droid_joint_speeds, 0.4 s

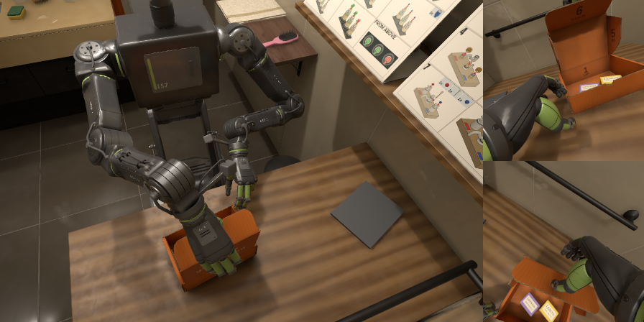R joints 81 0 -39 50 45 -86 29, 653 6 1078, -16 24 -96, 98 18 -12, 60, tips 15 9 125, 21 84 125, 4 84 126, -13 85 122, -28 87 109. L joints 23 37 -52 131 -6 -74 82, 447 85 893, 37 -34 -86, -93 -20 -32, 56, tips 15 -11 124, 24 -82 125, 6 -83 125, -10 -40 66, -22 -40 59. Torso joints 418. Base. Camera 895 -55 1734, -56 20 -81, 30 95 3

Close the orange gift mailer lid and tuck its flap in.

[-0.33, 0.24, -0.07, 0.74, 0.01, -0.18, 0.30, 0.40, 0.000, 0.000, 0.000, 0.000, 0.000, 0.000, 0.000, 0.000, 0.000, 0.000, -0.004, 0.000, 0.000, -0.004, 0.000, 0.00, 0.00, 0.00, 0.00, 0.00, 0.00, 0.00, 0.57, 0.000, 0.000, 0.000, 0.000, -0.002, 0.000, 0.000, 0.000, 0.000, 0.000, 0.000, 0.000, 0.000, 0.000, 0.000, 0.001, 0.000, 0.000, 0.000]
